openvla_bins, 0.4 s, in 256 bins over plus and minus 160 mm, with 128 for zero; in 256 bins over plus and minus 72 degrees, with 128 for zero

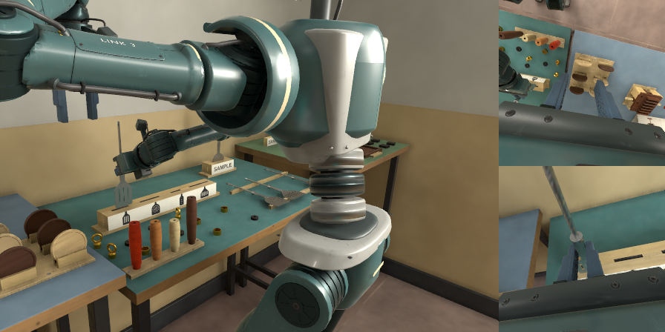R -348 12 1020, -67 28 69, 66 -20 72, 13. L -306 -93 663, -5 95 30, -66 19 -73, 42. Base. Camera 502, 4 -95 -30

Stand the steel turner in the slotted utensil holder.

118 133 138 127 128 128 0 128 128 128 128 128 128 98 128 128 128
